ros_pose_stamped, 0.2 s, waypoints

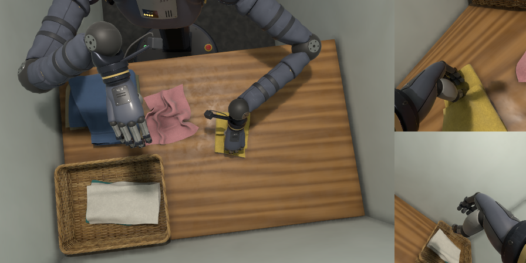R 537 6 482, 47 14 -87, 83 25 50, 40, tips 15 19 124, 21 74 126, 4 74 126, -12 75 122, -27 76 109. L 530 257 22, -5 0 -100, -100 2 5, 16, tips 15 -32 124, 21 -63 126, 4 -62 125, -13 -63 122, -28 -65 109. Base. Camera 604 134 1169, -10 0 -100, -2 100 0
right_pose: {position: {x: 0.5374, y: 0.0064, z: 0.4819}, orientation: {x: 0.576, y: 0.776, z: 0.206, w: 0.153}}
right_gripper: {position: 0.0398}
right_thumb: {thumb_x: 0.0149, thumb_y: 0.0194, thumb_z: 0.1244}
right_index: {index_x: 0.0211, index_y: 0.0742, index_z: 0.1256}
right_middle: {middle_x: 0.0043, middle_y: 0.0742, middle_z: 0.1256}
right_ring: {ring_x: -0.0125, ring_y: 0.0749, ring_z: 0.1216}
right_little: {little_x: -0.0275, little_y: 0.0764, little_z: 0.1095}
left_pose: {position: {x: 0.5296, y: 0.2568, z: 0.0220}, orientation: {x: 0.700, y: -0.714, z: -0.020, w: 0.019}}
left_gripper: {position: 0.0155}
left_thumb: {thumb_x: 0.0152, thumb_y: -0.0318, thumb_z: 0.1244}
left_index: {index_x: 0.0208, index_y: -0.0626, index_z: 0.1257}
left_middle: {middle_x: 0.0042, middle_y: -0.0621, middle_z: 0.1255}
left_ring: {ring_x: -0.0125, ring_y: -0.0632, ring_z: 0.1216}
left_little: {little_x: -0.0276, little_y: -0.0651, little_z: 0.1095}
base: {forward: 0.0000, left: 0.0000, turn_left: 0.000}

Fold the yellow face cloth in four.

right_pose: {position: {x: 0.5372, y: 0.0066, z: 0.4826}, orientation: {x: 0.576, y: 0.776, z: 0.206, w: 0.153}}
right_gripper: {position: 0.0406}
right_thumb: {thumb_x: 0.0151, thumb_y: 0.0187, thumb_z: 0.1246}
right_index: {index_x: 0.0211, index_y: 0.0744, index_z: 0.1257}
right_middle: {middle_x: 0.0043, middle_y: 0.0747, middle_z: 0.1258}
right_little: {little_x: -0.0268, little_y: 0.0762, little_z: 0.1094}
left_pose: {position: {x: 0.5296, y: 0.2568, z: 0.0180}, orientation: {x: 0.700, y: -0.714, z: -0.006, w: 0.005}}
left_gripper: {position: 0.0245}
left_thumb: {thumb_x: 0.0148, thumb_y: -0.0259, thumb_z: 0.1244}
left_index: {index_x: 0.0208, index_y: -0.0668, index_z: 0.1255}
left_middle: {middle_x: 0.0037, middle_y: -0.0673, middle_z: 0.1252}
left_ring: {ring_x: -0.0125, ring_y: -0.0667, ring_z: 0.1216}
left_little: {little_x: -0.0276, little_y: -0.0687, little_z: 0.1095}
base: {forward: 0.0000, left: 0.0000, turn_left: 0.001}
